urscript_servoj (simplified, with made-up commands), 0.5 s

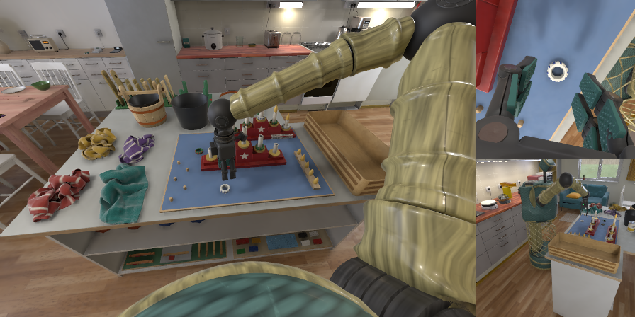R joints 134 41 48 128 -70 -64 -14, 561 -141 121, 0 -1 -100, -100 8 0, 58. Torso joints 559. Base. Head -20 43. Camera 128 -29 593, 69 -25 -68, -34 -94 0
servoj([2.3301, 0.7127, 0.8401, 2.2424, -1.2181, -1.1184, -0.2469])
rq_move(122)
set_torso([0.559])
set_base([0.000, 0.000, 0.0000])
set_head([-0.3508, 0.7504])

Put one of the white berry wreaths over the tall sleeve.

servoj([2.2427, 0.6615, 0.7980, 2.2679, -1.3399, -1.0150, -0.1586])
set_base([0.000, 0.000, -0.0003])
